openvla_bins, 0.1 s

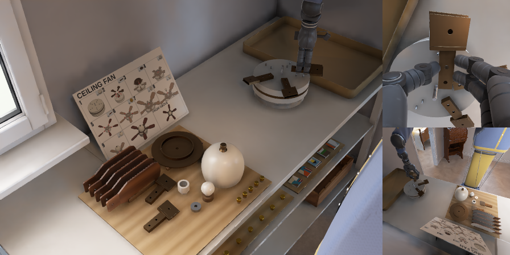R 454 -248 1816, 2 76 65, -22 64 -74, 21, tips 0 -22 176, 15 22 177, -15 22 177. Base. Camera 1996, -3 -75 -66

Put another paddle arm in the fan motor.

130 131 134 128 129 128 10 128 128 128 128 128 128 128 128 128 128 128 128
